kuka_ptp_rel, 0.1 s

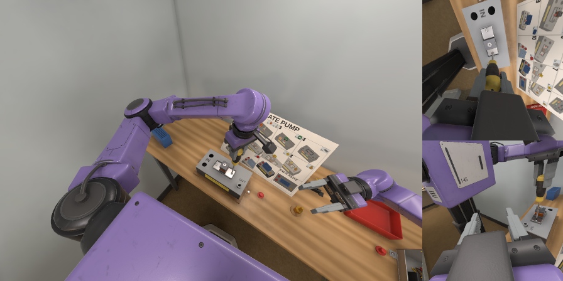R joints 105 65 52 104 143 107 30, 347 -174 260, -60 80 -6, 80 60 0, 56. L joints 82 34 110 118 -39 -135 -170, 397 71 259, 1 -1 -100, 85 -53 1, 28. Torso joints 802. Base. Camera 115 34 689, 54 27 -80, 45 -89 0

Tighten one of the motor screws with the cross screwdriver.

R: PTP_REL {A1 0.01, A2 0.00, A3 0.00, A4 0.04, A5 0.03, A6 -0.06, A7 0.05}
L: PTP_REL {A1 0.50, A2 0.10, A3 -0.23, A4 0.11, A5 0.19, A6 0.24, A7 0.96}
L: GRIP(0.0)
